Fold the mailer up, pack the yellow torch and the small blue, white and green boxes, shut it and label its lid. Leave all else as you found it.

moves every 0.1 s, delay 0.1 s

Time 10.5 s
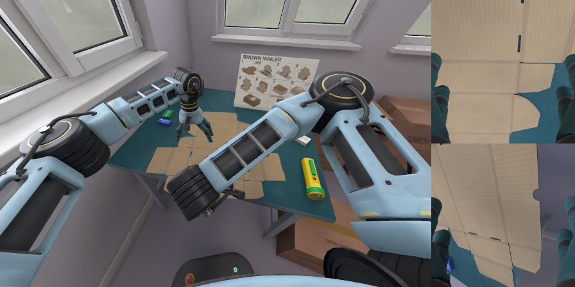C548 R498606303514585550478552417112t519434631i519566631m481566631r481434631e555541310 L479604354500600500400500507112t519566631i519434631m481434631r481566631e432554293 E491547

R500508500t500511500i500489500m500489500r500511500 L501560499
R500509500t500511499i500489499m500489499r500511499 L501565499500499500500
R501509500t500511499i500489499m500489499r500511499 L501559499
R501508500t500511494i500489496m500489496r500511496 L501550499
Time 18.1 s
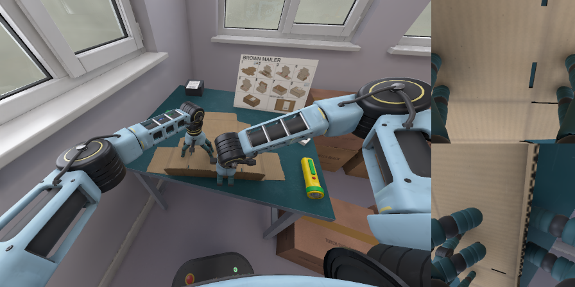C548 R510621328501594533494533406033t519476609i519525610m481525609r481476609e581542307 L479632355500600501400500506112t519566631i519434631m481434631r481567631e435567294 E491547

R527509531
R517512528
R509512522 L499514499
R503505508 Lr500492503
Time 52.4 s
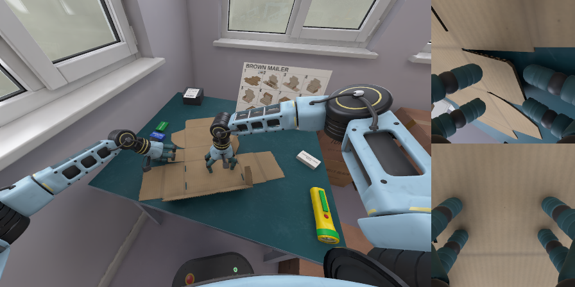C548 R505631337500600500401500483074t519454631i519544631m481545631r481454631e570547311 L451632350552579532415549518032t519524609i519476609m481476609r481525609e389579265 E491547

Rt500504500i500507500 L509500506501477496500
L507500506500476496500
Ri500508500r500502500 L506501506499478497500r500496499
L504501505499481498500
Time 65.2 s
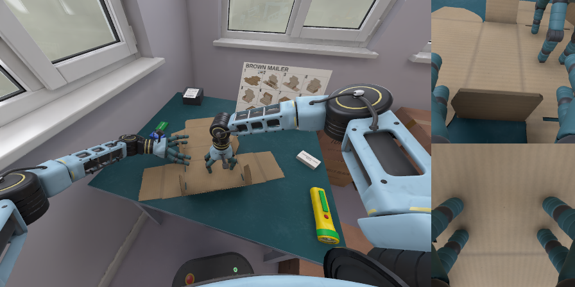C548 R504631337500600500401500483074t519455631i519545631m481544631r481455631e570546311 L468623352594530516519493402112t519566631i519434631m481434631r481566631e398573277 E491547

L502480481501500492500
L502474480500500490500m500503502
Rr500501500 L502472478499500488500m500506503
L503473475498500487500m500510504
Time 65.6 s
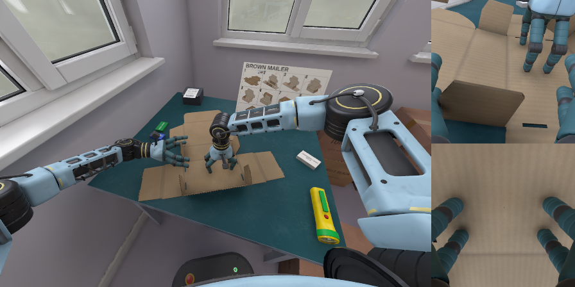C548 R505631337500600500402500483074t519455631i519545631m481545631r481454631e570546311 L468617346596522517519492402112t519566631i519434631m481426628r481566631e393573272 E491547

L504475473497500487500m500512505
L505478470496500488500
L505482469495500488500m500502501
Rm500505501 L505488467496500490500m500499500
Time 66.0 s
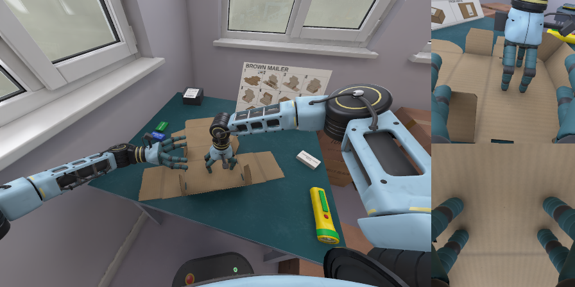C548 R505631337500600500402500483074t519455631i519545631m481545631r481455631e570546311 L469609337598509518519487403112t519566631i519434631m481436632r481566631e387573265 E491547

L505492466498501491500m500498499
Rt500498501i500499501 L505499469500501494500
Rm500505500 L505505473503501497500
L504507482504501499500
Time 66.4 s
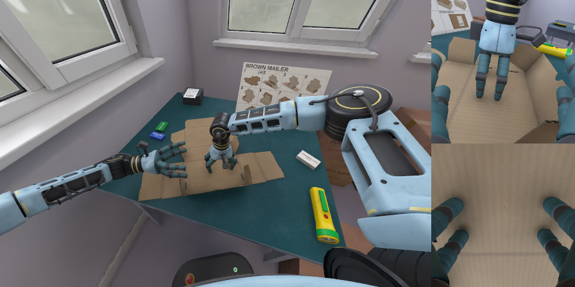C548 R505631337500600500401500483074t519455631i519545631m481545631r481455631e570547311 L470607326598500518518484403112t519566631i519434631m481434631r481566631e382574257 E491547

L503507489505501501500
L502507495507501501500
L501507498508500502500
L501506499507500501500
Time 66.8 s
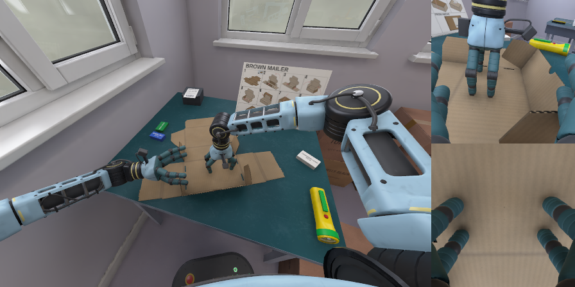C548 R505631337500600500401500483074t518455631i519545631m481545631r481455631e570547311 L471609323599500517517489402112t519566631i519434631m481434631r481567631e382575255 E491547

Lr500499500
hold
Rm500506500
hold
Lr500498501
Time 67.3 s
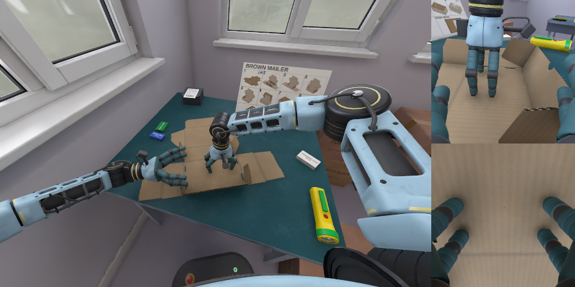C548 R505631337500600500401500483074t518455631i519545631m481545631r481455631e570547311 L471609323599500517517493402112t519566631i519434631m481434631r481567631e382576255 E491547

Lt500490500i500509500m500510500r500489501
L501504503t500488500i500512500m500512500r500487501
Rt501497500i500499500 L500504503500500500500t500489500i500511500m500512500r500488500
Rr500500501 L500504504t500489500i500510500m500511500r500489500
L500504504t500489498i500510500m500511499r500489500
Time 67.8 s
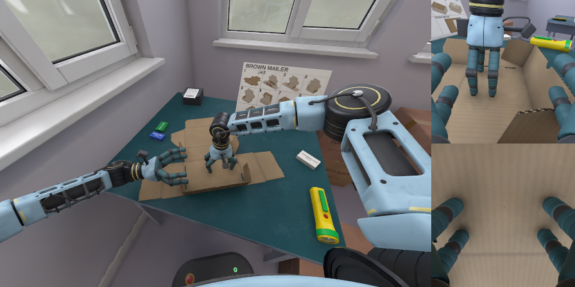C548 R505631337500600500401500483074t518455631i519545631m481545631r481455631e570547311 L471609323599500517517493402094t519555631i519445632m481445631r481556631e382576255 E491547

L500503505t500490495i500510497m500510495r500489497
L500503505t500495498i500508495m500505500
L500503505t500498498i500505496m500503497r500494496
Rm500507499 L500503504t500497499i500504502m500505499r500495502
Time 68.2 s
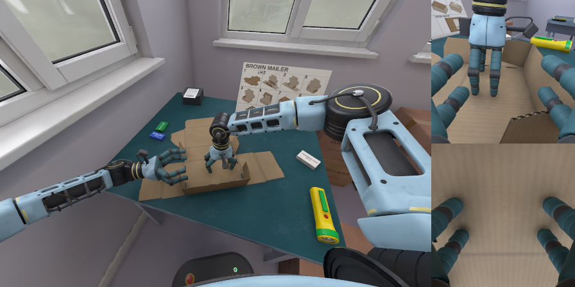C548 R504631337500600501401500483074t519455631i519545631m481545631r481455631e570546311 L471610324599500517517492402070t519542628i519456629m481457629r481545629e382576256 E491547

L500503504502500501500t500499499i500501499m500502498r500498498
Rm500507500 Lm500500498
Rm500500501 L500502504m500499499r500500497
Ri500500501m500496500r500501500 L501502504r500501498
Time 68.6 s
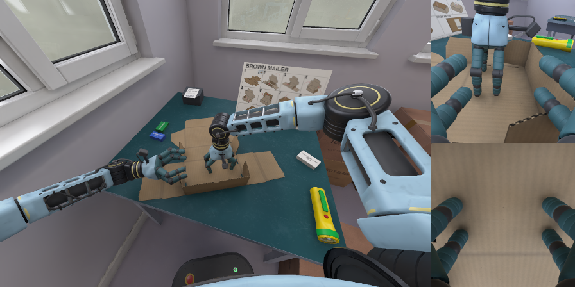C548 R504631337500600500401500483074t519454631i519544630m481550631r481454631e570547311 L470610325599500517517493402066t519541627i519459628m481459627r481541628e383576256 E491547

Rt500499500m500499500 L501503504502500500500
Rt500504500i500495501m500493501r500506500 L502503504
Rt500508500i500489501m500488501r500512500 L503503504503500501500
Ri500490501
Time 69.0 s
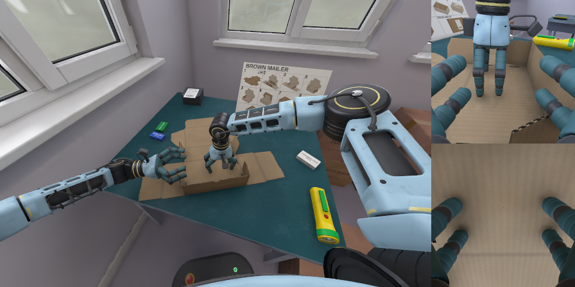C548 R504631337500600500401500483074t519454631i519544630m481550631r481454631e570547311 L470610326599500517517494402067t519541627i519459627m481459627r481542626e383577257 E491547

Rt500506501i500492501m500491501r500508501 L503503503502499501500
Rt500504501i500494501m500494501r500506501
Rt500503501i500495501m500496501r500504501
Rt500502501i500496501r500503501
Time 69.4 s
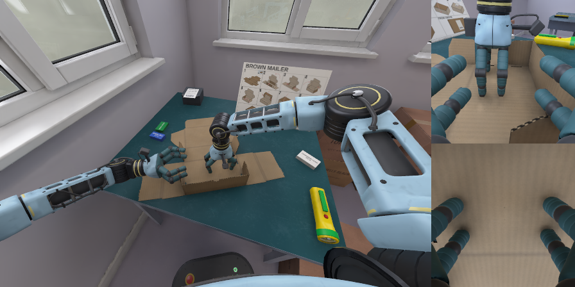C548 R505631337500600500401500483074t519455631i519545631m481548631r481455631e570547311 L471610327599500517517496402067t519541627i519459627m481459627r481541626e383577258 E491547

Rt500502500i500497500m500498500r500502500 Lr500501501
Rt500501500i500498500
Rm500499500r500501500 L501504500
L501507500
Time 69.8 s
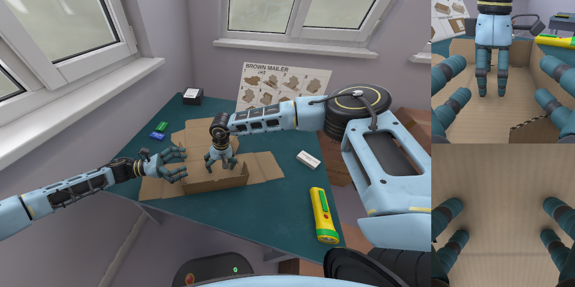C548 R505632337500600500401500483074t519455630i519545630m481548631r481455631e570547311 L471610327599500517517496402067t519541627i519459627m481459627r481541626e383577258 E491547

Ri500499501 L501508500
L501508500r500503501
hold
L501507500
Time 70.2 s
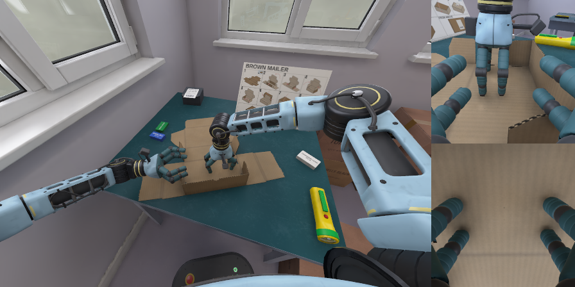C548 R505632337500600500401500483074t519455630i519545630m481548631r481455630e570547311 L471611327599500517517495402067t519541627i519459627m481459627r481539627e384577258 E491547

Lr500505500
R502513499
hold
Lr500506499
L501504500t500510504i500490504m500490504r500517503
L499497499t500522504i500478504m500478504r500532501
L497488501t500521503i500478503m500478503r500535499
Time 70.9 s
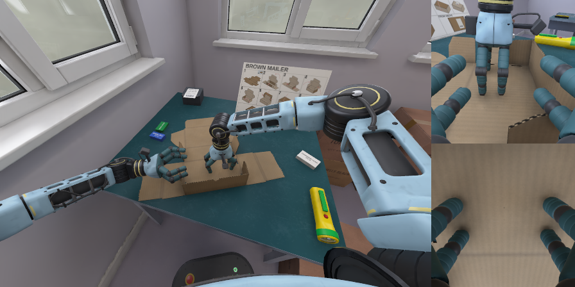C548 R504632337500600500401500483074t519455630i519545630m481548631r481455630e570547311 L471611327599501517517495402071t519544628i519456628m481457628r481542628e384577258 E491547

L495479508i500485501m500485501r500528495
L493474519502500502500t500505500m500493500
L494477531499500506500t500502500r500498501
L496484541497500511500r500491504
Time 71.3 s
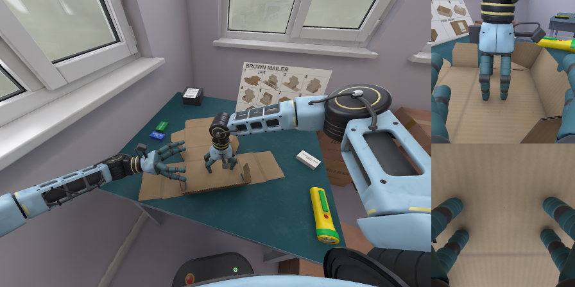C548 R504631337500600500401500483074t519455630i519545630m481548631r481455630e570547311 L469606329598501517517496402112t519565631i519435631m481435631r481576627e383574258 E491547

L498494550495499517500r500490504
L499501553494499520500
L499507552494499521500e528474541
L500513545495499518500e530473538
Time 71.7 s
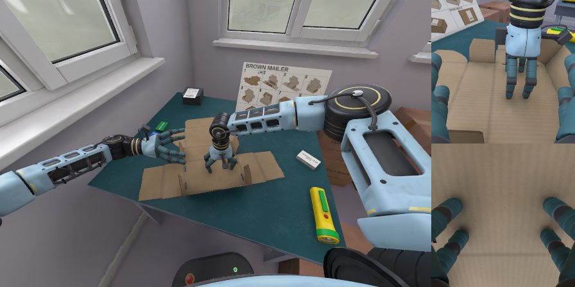C548 R504632337500600500401500483074t519455630i519545630m481548631r481455630e570547311 L468603342597516516517494402112t519566631i519434631m481434631r481567631e387569267 E491547

L500522531497499513500e526483529
L500531518
L500538507499499503500
L500542501
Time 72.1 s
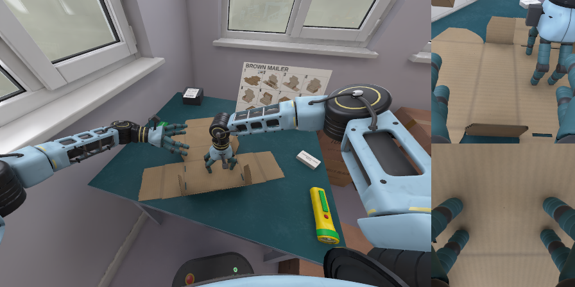C548 R504632337500600500401500483074t519455630i519545630m481548631r481455630e570547311 L468609354594532515518493402112t519566631i519434631m481434631r481566631e396563277 E491547

L501543498500499499500
L501538497
L501526498
L501514499
